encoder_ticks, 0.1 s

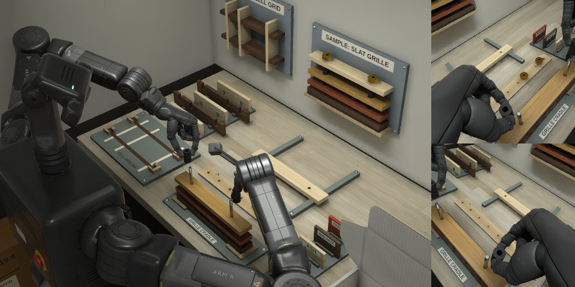R joints 77 59 -67 127 80 -60 51, 389 -98 1030, -18 38 -91, 90 43 0, 6, tips 15 31 124, 16 59 126, 7 45 63, -10 43 56, -22 42 51. L joints 121 60 -119 128 87 -36 55, 388 109 1029, -18 -39 -91, -91 41 0, 6, tips 15 -31 124, 16 -59 125, 7 -45 63, -10 -42 56, -22 -42 51. Torso joints 298. Base. Camera -300 -1000 2040, 46 65 -61, 79 -61 -6
2922,2718,1283,3497,2960,1371,2631,6,15,31,124,16,59,126,7,45,63,-10,43,56,-22,42,51,3426,2729,694,3506,3042,1636,2673,6,15,-31,124,16,-59,125,7,-45,63,-10,-42,56,-22,-42,51,298,0,0,2048

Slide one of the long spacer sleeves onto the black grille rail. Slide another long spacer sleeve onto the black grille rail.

2922,2712,1282,3500,2953,1368,2641,0,17,46,119,18,44,121,7,45,63,-11,43,55,-22,42,51,3424,2719,697,3509,3032,1637,2690,0,16,-45,119,18,-46,120,7,-45,63,-11,-42,57,-21,-41,52,298,0,0,2048
